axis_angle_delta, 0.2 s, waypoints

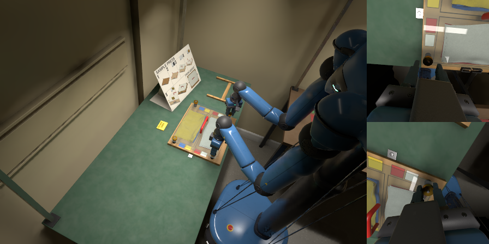R 432 -278 47, 0 0 -100, -76 -65 0, 27. L 384 63 80, -2 0 -100, 4 -100 0, 43. Base. Camera 265 770 1069, 28 -59 -75, -85 -52 9

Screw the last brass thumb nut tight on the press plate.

right position: 0.0 0.0 0.0; rotation: 0.00 -0.03 -1.00 19.6; gripper: 2.1
left position: 0.0 0.0 0.0; rotation: -0.32 -0.06 0.94 0.1
base: 0.0 0.0 0.0
